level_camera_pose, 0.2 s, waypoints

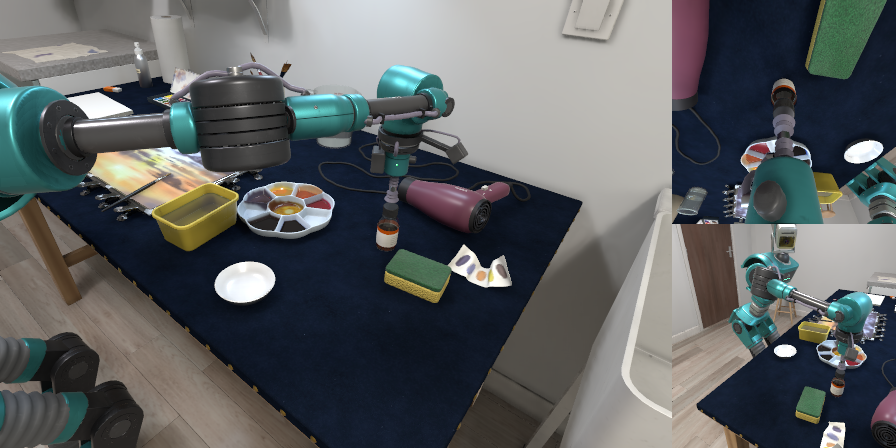R 109 351 586, 0 100 0, -15 0 -99, 0. Camera 454, 2 57 82, 100 -3 0
R527588397500600500485500401000

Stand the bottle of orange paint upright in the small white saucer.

R527592396500600500485500401000
